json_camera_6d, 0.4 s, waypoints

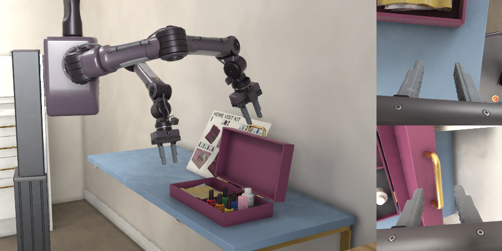R 242 -28 1831, 37 86 37, 78 -50 37, 40. L -75 140 1986, 17 98 -12, -87 9 -49, 40. Base. Camera 607, 0 -98 -18
{"right": {"position": [0.242, -0.028, 1.831], "rotation": [-0.500, -0.151, 0.853, 0.785, -0.496, 0.372], "gripper": 0.040}, "left": {"position": [-0.075, 0.140, 1.986], "rotation": [0.468, -0.190, -0.863, -0.868, 0.088, -0.489], "gripper": 0.040}, "base": [0.000, 0.000, 0.000]}

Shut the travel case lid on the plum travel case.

{"right": {"position": [0.242, -0.028, 1.833], "rotation": [-0.500, -0.150, 0.853, 0.784, -0.496, 0.373], "gripper": 0.040}, "left": {"position": [-0.073, 0.140, 1.988], "rotation": [0.468, -0.190, -0.863, -0.868, 0.088, -0.490], "gripper": 0.040}, "base": [0.000, 0.000, 0.000]}
